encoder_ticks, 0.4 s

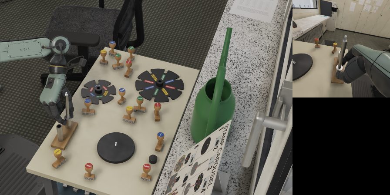R joints -42 -11 101 -42 -103 141, 404 70 792, 41 -4 -91, -9 -100 0, 8, tips 19 36 148, 22 74 150, 8 52 82, -13 48 73. Torso joints 724. Camera 1156 -827 2032, -31 64 -70, 88 47 4
1569,1926,3193,1576,879,3649,8,19,36,148,22,74,150,8,52,82,-13,48,73,724

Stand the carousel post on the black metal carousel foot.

1573,1930,3250,1562,856,3582,0,21,52,144,24,59,145,8,52,77,-13,50,69,724
